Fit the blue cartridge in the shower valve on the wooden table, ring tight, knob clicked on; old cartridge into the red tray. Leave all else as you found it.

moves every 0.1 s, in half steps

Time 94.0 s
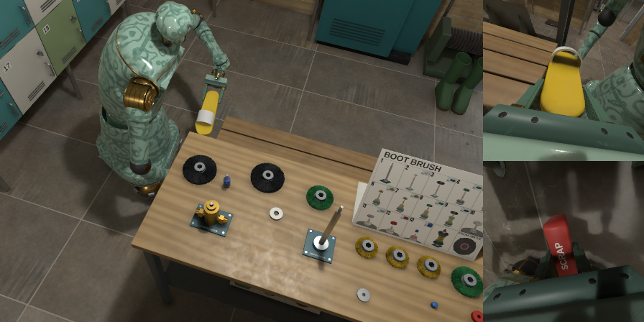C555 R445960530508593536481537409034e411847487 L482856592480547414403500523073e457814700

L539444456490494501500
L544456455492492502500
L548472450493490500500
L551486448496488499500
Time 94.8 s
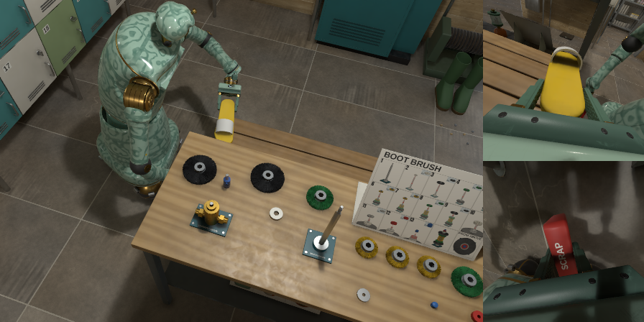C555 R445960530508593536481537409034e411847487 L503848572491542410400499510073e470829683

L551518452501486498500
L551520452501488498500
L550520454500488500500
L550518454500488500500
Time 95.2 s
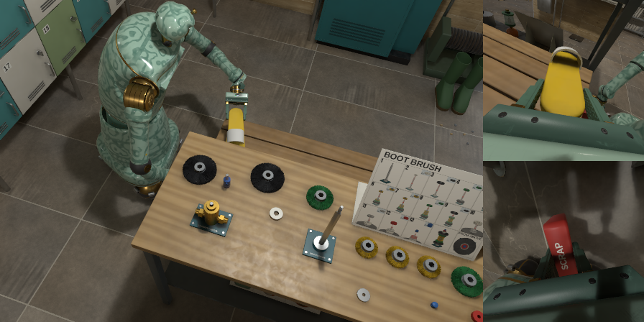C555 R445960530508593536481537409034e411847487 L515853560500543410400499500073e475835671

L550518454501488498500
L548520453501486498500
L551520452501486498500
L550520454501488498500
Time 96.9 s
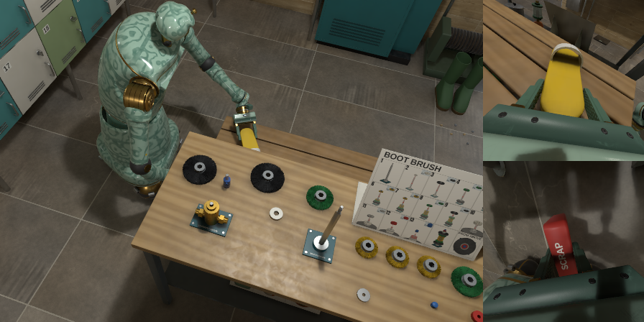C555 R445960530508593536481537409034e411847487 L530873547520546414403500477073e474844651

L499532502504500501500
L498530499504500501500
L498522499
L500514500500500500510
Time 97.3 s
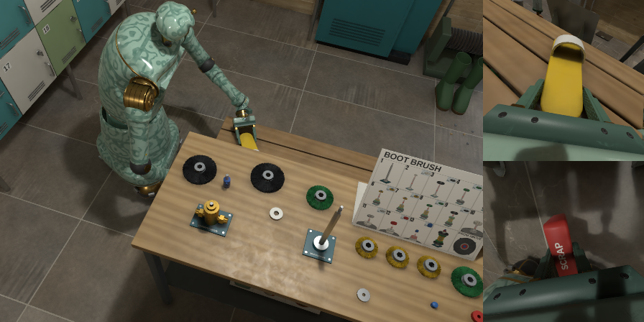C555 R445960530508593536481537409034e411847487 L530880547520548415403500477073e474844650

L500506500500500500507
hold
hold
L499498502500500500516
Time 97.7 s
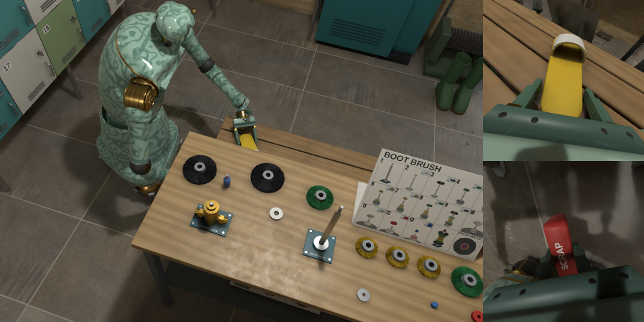C555 R445960530508593536481537409034e411847487 L530881547520548415403500477080e474845649

hold
hold
hold
L499496502
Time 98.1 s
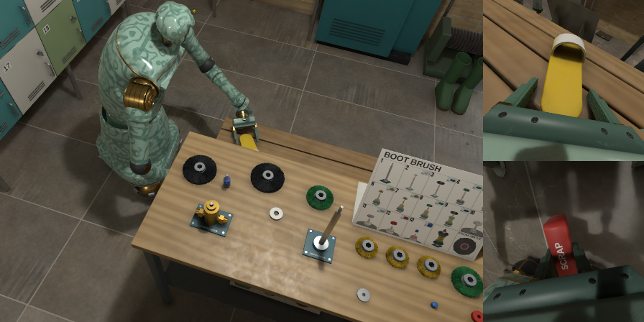C555 R445960530508593536481537409034e411847487 L530881547520548415403500477096e473845649

L497474505498506499500
L495452511498510499500
L494440513497512501500
L493440514497512501500
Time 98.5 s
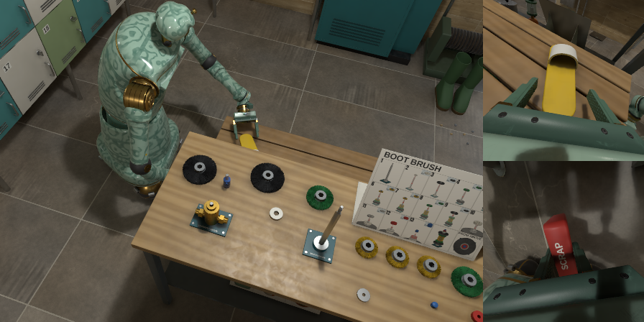C555 R445960530508593536481537409034e411847487 L529871549514547413401500484096e476842654

L493440514496514499500
L494444513496512499500
L496464507497508501500
L498486503
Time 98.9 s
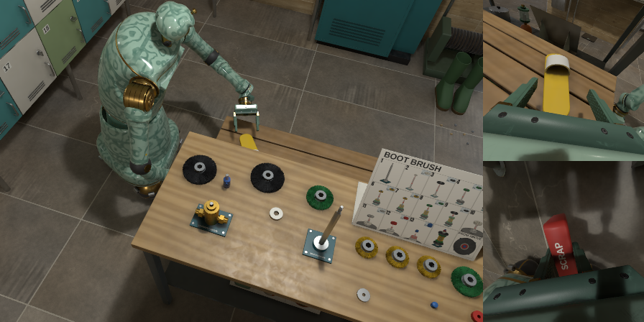C555 R445960530508593536481537409034e411847487 L528862552508545411400500491096e480839658

hold
hold
hold
B492500500
B478500500
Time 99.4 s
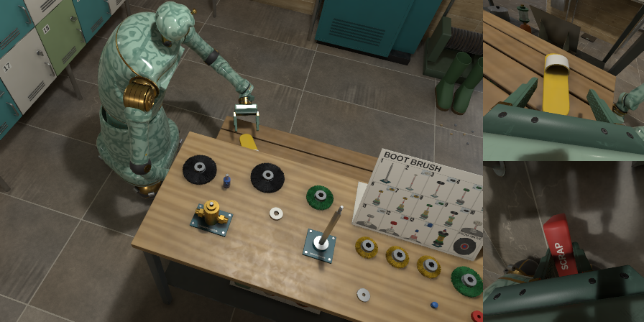C555 R444960531507593536481537409034e410847487 L527862552508545411400499491096e479838659

B464500500
B453500500
B446500500
B442500500
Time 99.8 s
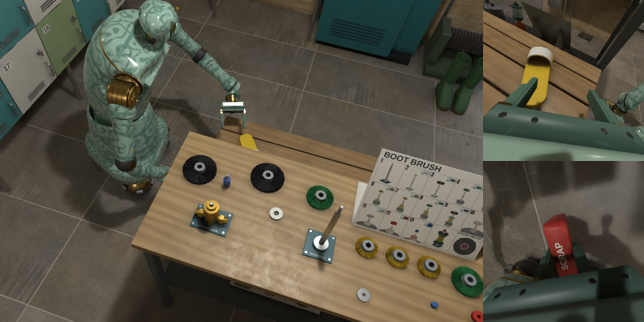C555 R428960534508593536481537409034e391847491 L512862555508545411400500491096e460838662

B444500500
B451500499
B461500499
B474500500
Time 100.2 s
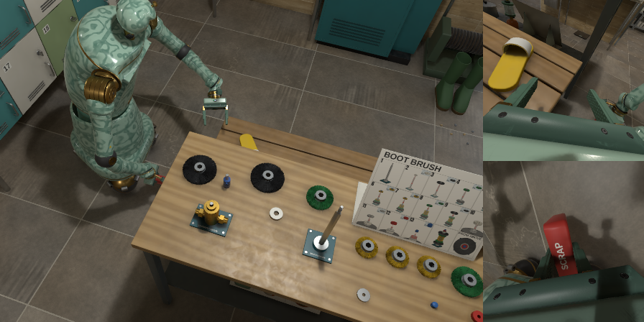C555 R406960538508593536481537409034e370847495 L489862560508545411400500491096e440838667

R500498500502500501500
hold
hold
R500498500
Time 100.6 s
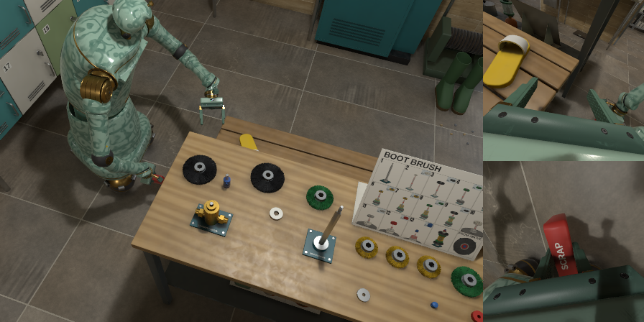C555 R402960539507593537481537409034e368847496 L485862561508545411400500491096e437838667

hold
hold
hold
R502494501 L498496503500500500466
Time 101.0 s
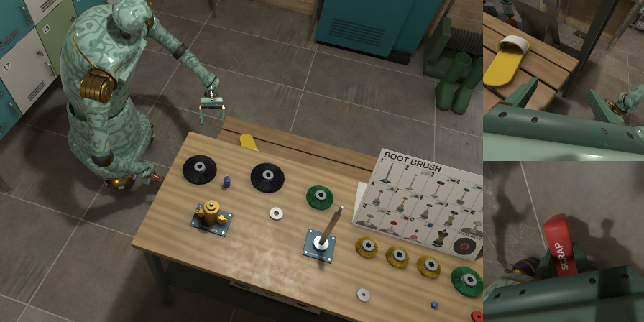C555 R402960539508593537481537409034e368847496 L485862561508545411400500491096e437838667

R514466507504502498500 L491486521506506499500
R527434513509504497500 L486474539511512498500
R534418518512506496500 L483468547512514496500
R534416520513506494500 L482468548511514498500
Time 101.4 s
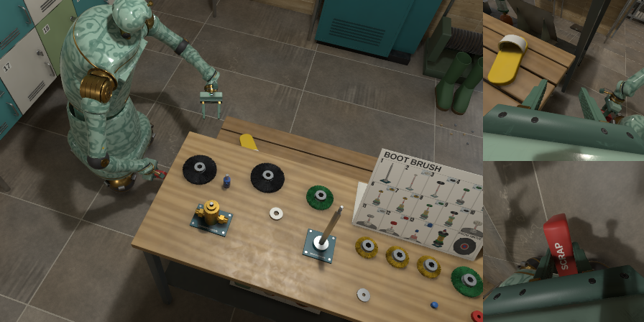C555 R406951541509591540479541411034e365844489 L483858566504550413400501496062e439834674

R534416520513506494500 L482468548511514498500
R533418519513504494500 L484468549511514498500
R534418520512504496500 L483468551513516499500
R534416520512506496500e493484478 L482466548513516499500
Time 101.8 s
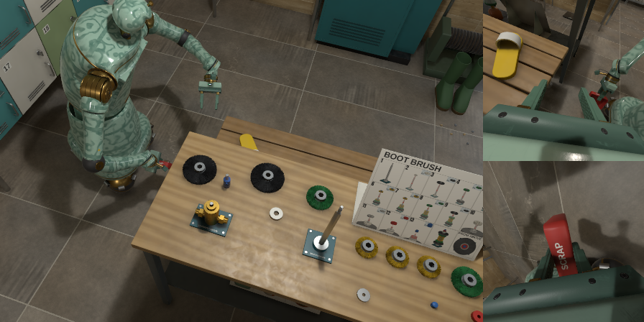C555 R414932546515587548477550417034e363840482 L479851578496558419400503508062e442826683

R534416520513506494500e492486480 L482466548514514497500
R531418523513504494500e498488482 L482468548512514496500
R532420524512504496500e503488485 L484468549511516498500
R532420524512506496500e503490488 L484466549513516499500
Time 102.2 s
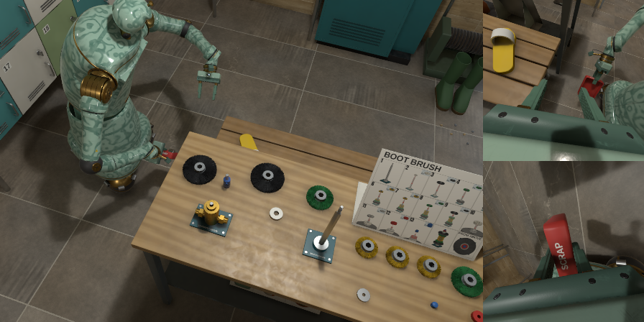C555 R422914551520582555475558422034e362837479 L476845588489565425402504518062e443818690

R531420525512506496500e504494491 L481466550513514499500
R530420527511504495500 L481468550511514498500
R529418529511504495500 L484468549511514498500
R528418530511504495500 L484466549513516499500
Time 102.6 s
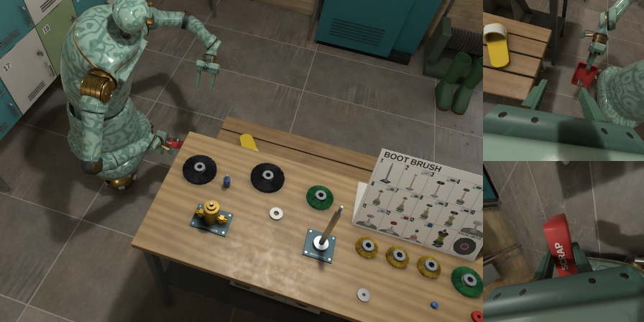C555 R429897557524577560474564428034e364836477 L472838599483572433404504528062e444809697

R528420533511504495500 L484466549513516499500
R528422533511504495500 L483466551512514496500
R527422535509504497500 L483468551512514496500
R526422537509504497500e522514517 L483468551513516499500
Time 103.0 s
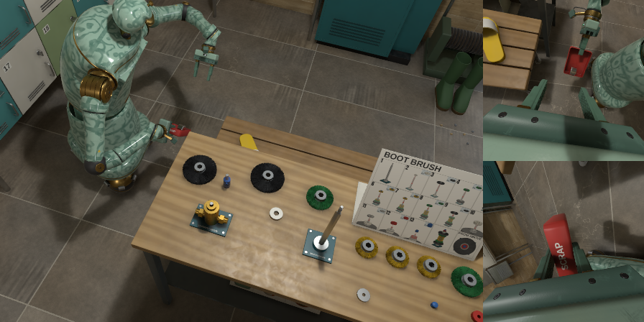C555 R434883563528572563474569433034e368838478 L469832609479578441407503537062e443800703

R523422537509504497500e523518523 L484468549513516499500
R525422538509504497500e529518524 L483468547511514498500
R524424540509502497500e537518527 L490480529507508500500
R523424542509502497500
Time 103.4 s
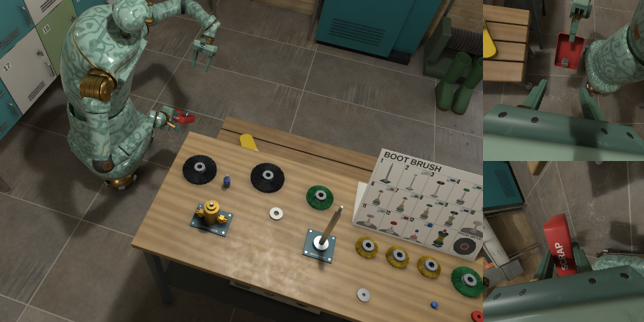C555 R440866572531568567473574438034e375842484 L466826619475583450411501546062e441794706

R521424540509504497500 L499498502
R523424542509504497500
R523424542508502496500
R523424542508502496500e558512546
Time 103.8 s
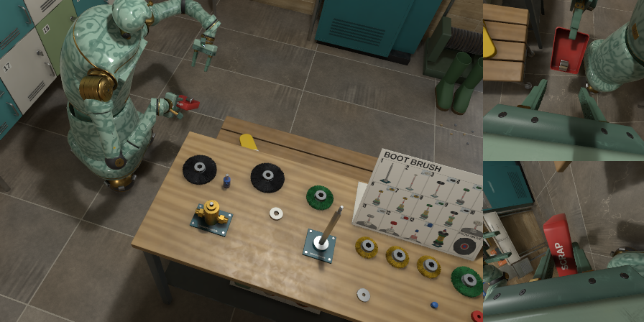C555 R446848582535562570474578443034e386844491 L466826619474583450412500547062e441794706

R520424542508504498500e559508551
R520426542508504498500e563502549
R523424542509502497500e566494549
R521430538508502496500
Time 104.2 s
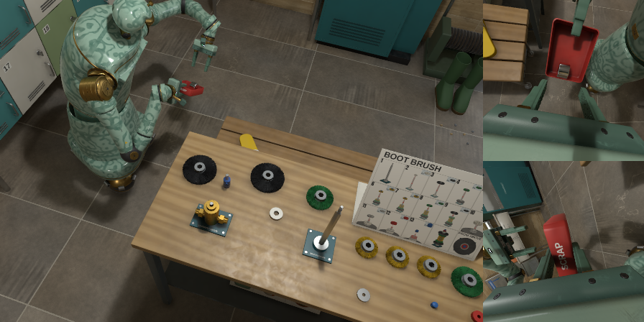C555 R451833591537558572473581448034e400845502 L466826619474583450412500547062e441794706

R512454525
hold
R500496500503500499500
hold
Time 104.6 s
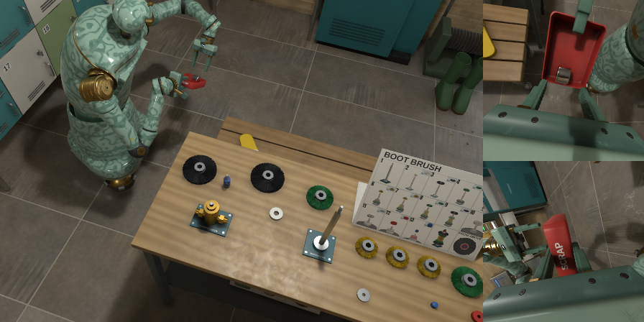C555 R453827594539556573474583450034e405844506 L466826619474583450412500547062e441794706

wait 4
L497500501
hold
hold
hold
R499496502 L498496499
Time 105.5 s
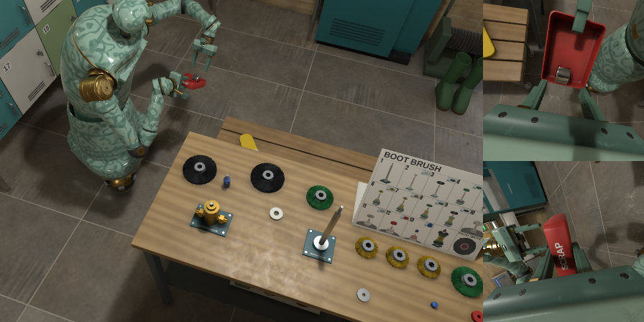C555 R453827594539556573474583450034e405844506 L466826619474583450412500547062e441794706

R497488501e509482487 L497488501e498490499
R497478501e513462473 L497480501501500498500e497478501
R497470501e512450472 L497470501e496466499
R496464502e508442474 L500464500e494460498
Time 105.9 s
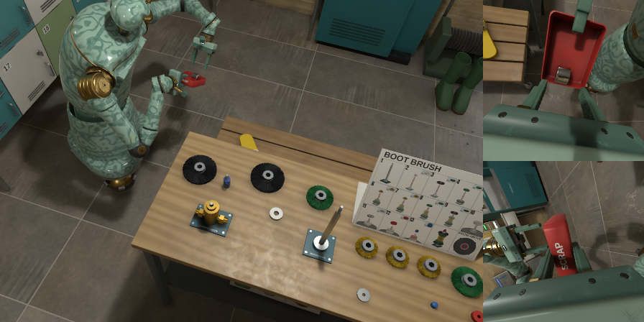C555 R453824594539556573474583450034e408837502 L465823619474583451412500547062e440789706

R497456501e505432474 L500456500498500499500e492454497
R497448501499500497500e507426476 L497448501e492450497
R497444501e507426478 L497446501e492448497
R497448501e502430482 L500450500e493450496
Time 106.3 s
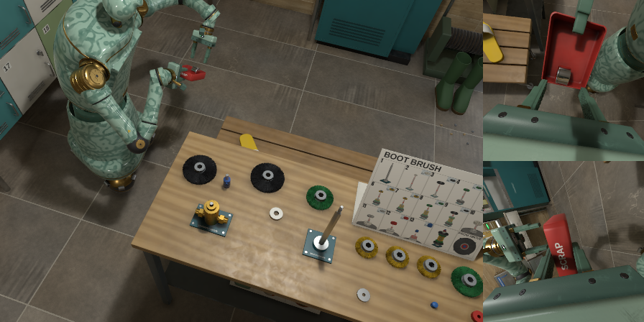C555 R452814594540556573475583450034e410821498 L465813619475583450412501547062e439779705

R497450501e497434486 L500452500e493452496
R497454501e493436488 L497454501e492454494
R497456501e491438489 L497454501e491454496
R498454499501498498500e491438489 L497454501e492452494
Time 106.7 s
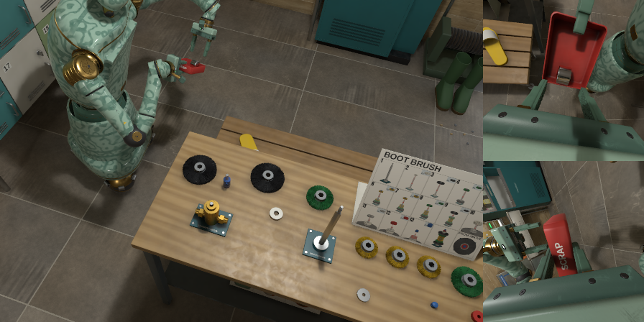C555 R452803595540556573475583450034e409807495 L465801619474583450412501547062e437768704

R498458499e489440491 L500458500e492454494
R499456502e493440493 L500458500e492454494
R499458502e492442494 L498458499e492456494
R498458499e489444495 L498458499e492456494
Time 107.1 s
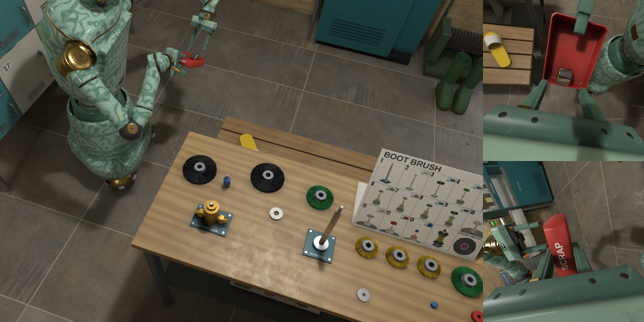C555 R452795595539556573475583450034e407794493 L465793619475583450412501547062e435758703

R498456499500500500500e490442493 L497458501e492454494
R497456501e491440496 L499456502e491454496
R497456501e491440496 L499456502e492452494
R500458500e489444495 L500458500e492454494
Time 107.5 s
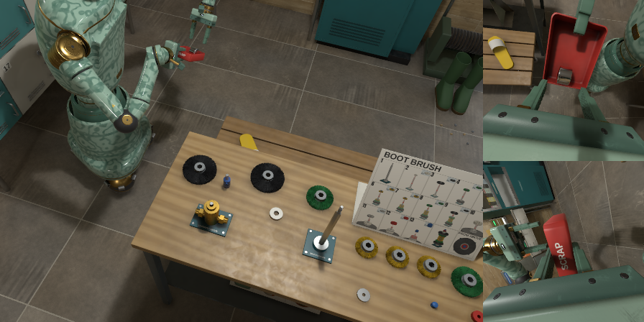C555 R452785594539556573475583450034e405781492 L465783619474583450412501547062e434749702

R500456500e491444496 L500458500e494454494
R498456499e492442497 L500458500e493454496
R497458501e491444496 L498458499e492456494
R498460499e489446498 L498460499e492456494
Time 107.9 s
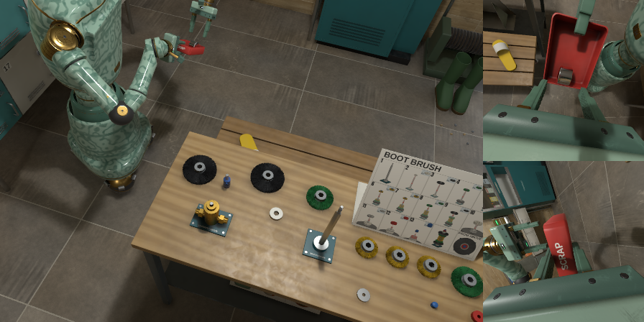C555 R452777594539556573475583450034e403769492 L466775619475583450412501547062e432739701

R500460500502500501500e489446498 L499462502e492456494
R499458502e491444499 L500458500e494454494
R499458502e491444499 L498458499e494454494
R498458499e491444499 L498458499e494454494
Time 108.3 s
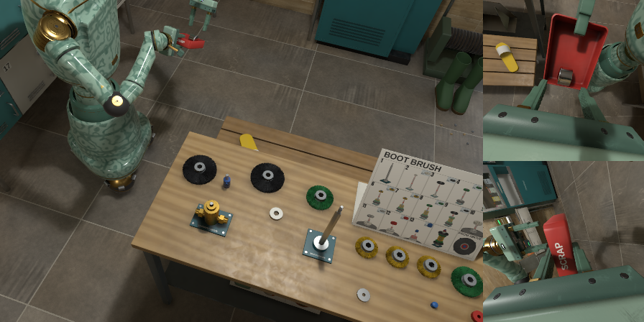C555 R452768595539556573475583450034e402757491 L465767619474583450412501547062e431729700

R498458499500500500500e492442497 L499458502e494454494
R500458500e494442498 L499460502e494454494
R500462500e491446499 L500464500e494456494
R498470499e488452499 L500472500500500500500e496458492
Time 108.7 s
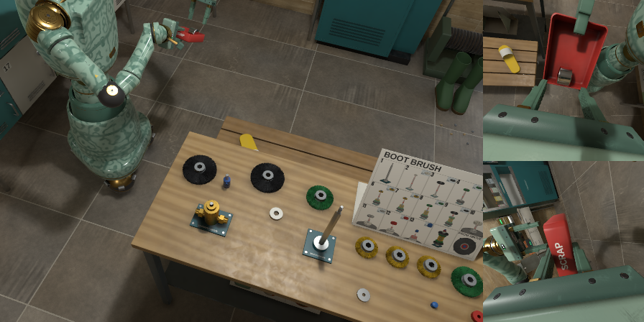C555 R453759594539556573474583450034e400745491 L466758619474583450412501547062e429719698

R498480499e491462499 L498480499e497468493
R500490500e499476497 L498490499e499484497
Re502490497 L500496500502500501500
hold
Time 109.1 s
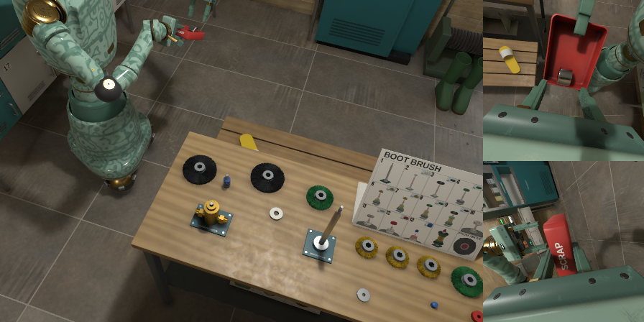C555 R453757594539556573474583450034e399739491 L466756619474583451412500547062e429715698

L500496500500500500500
R497496501500500500500
hold
B500499500
